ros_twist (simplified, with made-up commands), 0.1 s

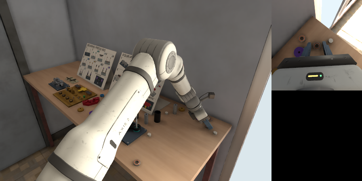R 789 -67 21, 39 -46 -80, -76 -65 0, 40. Base. Camera 46 -217 571, 68 56 -47, 63 -78 -1

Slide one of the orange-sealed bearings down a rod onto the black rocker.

twist: {linear: {x: 0.001, y: 0.001, z: -0.007}, angular: {x: 0.00, y: 0.00, z: 0.00}}
gripper: {position: 0.040}
cmd_vel: {linear: {x: 0.000, y: 0.000}, angular: {z: 0.00}}
